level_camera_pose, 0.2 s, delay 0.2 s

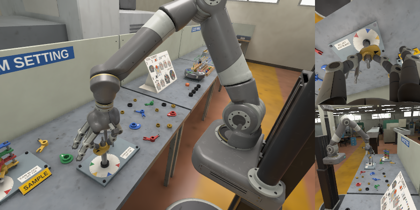R -175 488 516, -11 99 6, -82 -5 -57, 30, tips 0 -27 175, 30 97 176, 0 26 178, -30 97 176. Base. Camera 1482, 4 50 87, 100 -9 0
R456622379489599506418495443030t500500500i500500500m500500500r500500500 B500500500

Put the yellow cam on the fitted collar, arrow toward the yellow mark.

R457634378473591530418495443014t500517494m500473489
